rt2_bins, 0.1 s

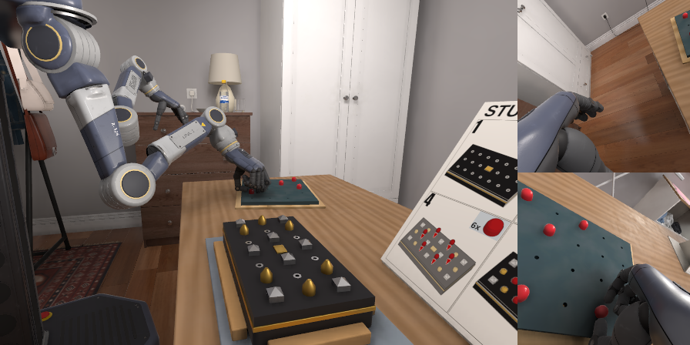R 510 -249 15, 0 0 -100, 68 -74 0, 12, tips 17 28 106, 17 66 108, 6 43 74, -10 40 66, -21 39 60. L 401 175 194, 0 -1 -100, -100 0 0, 96, tips 15 12 123, 21 -106 124, 4 -106 125, -13 -107 122, -28 -104 102. Base. Camera 108 -942 248, 51 83 -21, 85 -52 0

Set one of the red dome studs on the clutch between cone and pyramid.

0 128 127 128 128 128 128 224 128 128 128 128 128 128 128 128 128 128 128 128 128 128 128 128 128 128 128 128 128 0 128 128 128 128 128 128 128 128 128 128 128 128 128 128 128 128 128 128
